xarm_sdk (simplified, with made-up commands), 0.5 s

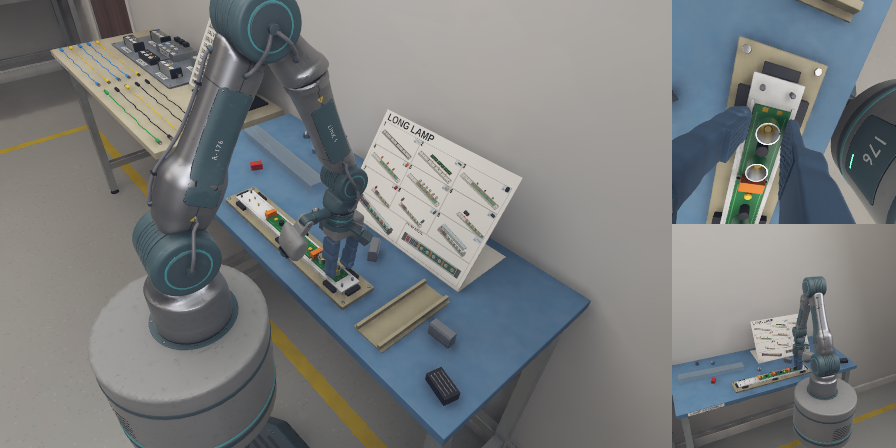R 354 -56 50, -12 1 -99, -99 6 12, 35. Base. Camera -191 -643 853, 53 56 -64, 73 -68 1
arm.set_servo_cartesian([353.5, -56.1, 50.3, 173.2, 0.1, -93.5])
arm.set_gripper_position(334)
base.move(0.0, 0.0, 0.0)

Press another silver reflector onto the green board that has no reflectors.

arm.set_servo_cartesian([353.0, -56.0, 77.5, 173.2, 0.1, -93.6])
base.move(0.1, -0.1, 0.0)
